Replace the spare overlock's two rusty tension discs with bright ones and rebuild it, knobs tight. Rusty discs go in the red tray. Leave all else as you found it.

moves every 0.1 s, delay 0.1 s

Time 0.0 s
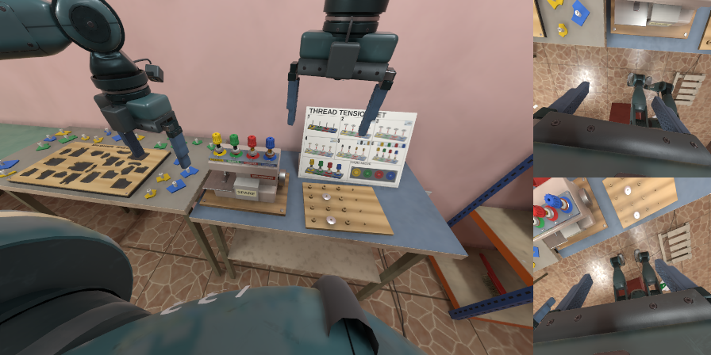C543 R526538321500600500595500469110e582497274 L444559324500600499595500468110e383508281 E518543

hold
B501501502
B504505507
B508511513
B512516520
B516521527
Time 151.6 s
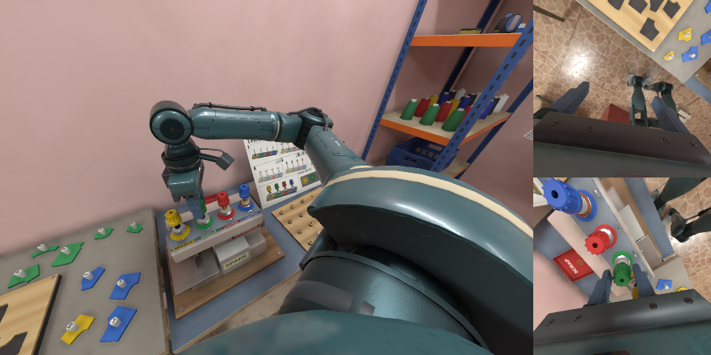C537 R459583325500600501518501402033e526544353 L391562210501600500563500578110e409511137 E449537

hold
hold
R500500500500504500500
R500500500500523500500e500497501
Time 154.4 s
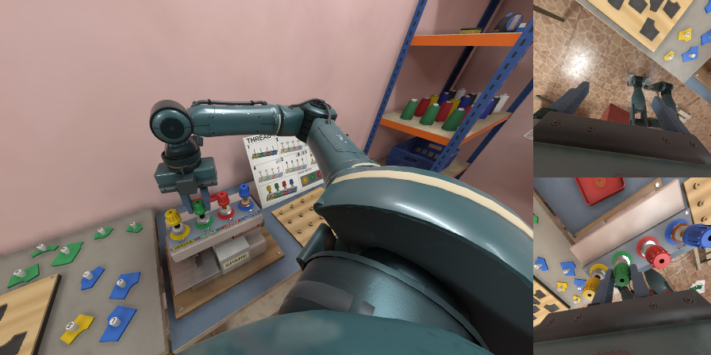C537 R459583325500600500600500505028e527538353 L391561210500600500563500578110e409510137 E449537

R500500500501556500500
R500500500501557500500
R500500500500553500500
R500500500500534500500
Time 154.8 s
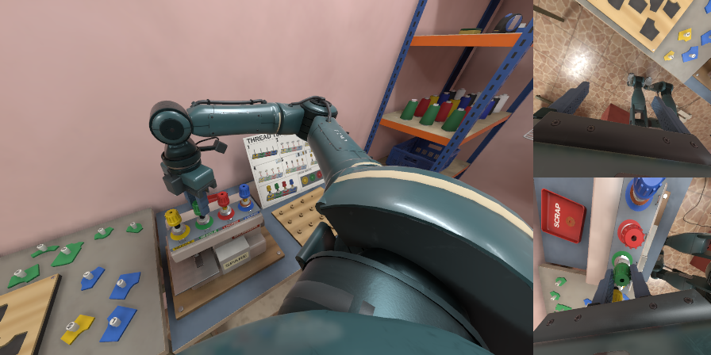C537 R459583325500600500573500431028e527537353 L391562210501600500563500578110e409511137 E449537

hold
hold
hold
R500500500500500500510
R500500500500500500509
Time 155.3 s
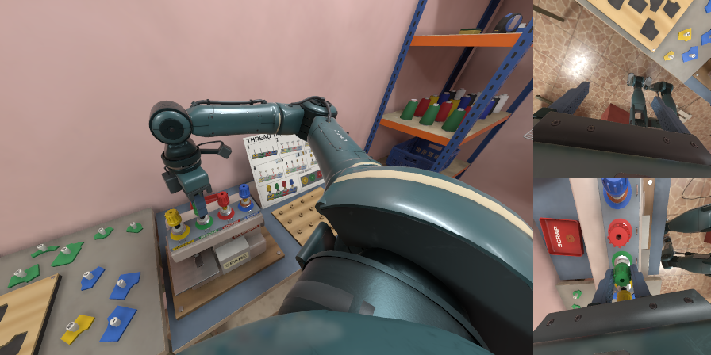C537 R459583325500600500565500424028e527537353 L391562210501600500563500578110e409511137 E449537

hold
hold
R500500500500488500500
R500500500500466500500e501498500
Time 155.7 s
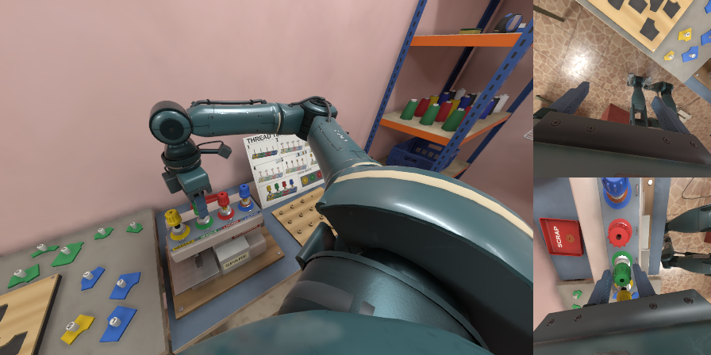C537 R459583325500600500564500424037e527537353 L391562210501600500563500578110e409511137 E449537

R500500500500450500500
R500500500500444500500
R500500500500443500500
R500500500500444500500
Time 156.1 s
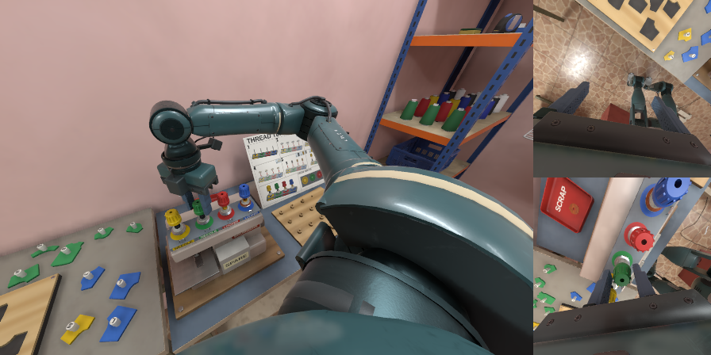C537 R459583325500600501599500486037e527538353 L391562210501600500563500578110e409510137 E449537

R500500500500443500500
R500500500499443499500e499501500
R500500500500444499500
R500500500500444500500
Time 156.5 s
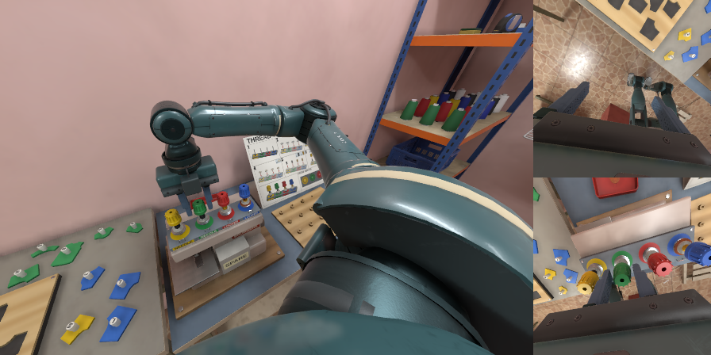C537 R459583325500600500578500563037e527539353 L391561210501600500563500578110e409510137 E449537

R500500500500443500500e500501500
R500500501500443500500
R500500500500443500500
R500500500500444499500
